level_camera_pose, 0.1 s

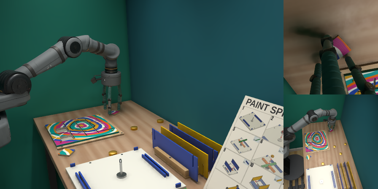R -182 497 1524, -7 100 6, 82 9 -57, 68. Base. Camera 522, -1 27 96, 100 5 0
R454624631493600506582509443068 B500500500

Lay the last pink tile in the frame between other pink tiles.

R454625631493600506582509443068
